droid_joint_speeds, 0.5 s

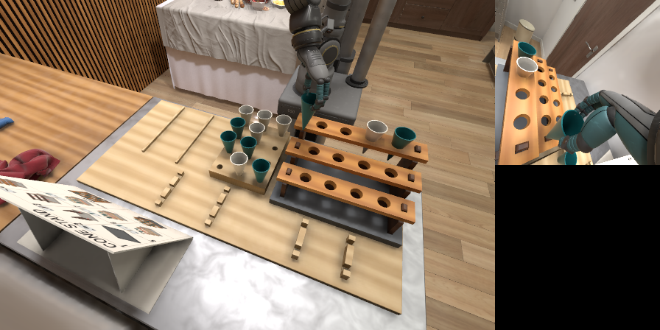R joints 45 -12 35 111 41 59 -65, 433 46 282, 0 -1 -100, 77 64 0, 40, tips 13 11 105, 18 64 105, 4 63 106. Torso joints 515. Base. Camera 955 96 636, -59 -24 -77, -39 92 1

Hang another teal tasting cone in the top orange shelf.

[-0.13, -0.42, 0.24, 0.19, 0.18, -0.04, 0.34, 0.69, 0.000, 0.000, 0.000, 0.000, 0.000, 0.000, 0.000, 0.000, 0.000, 0.002, 0.000, 0.000, 0.000]
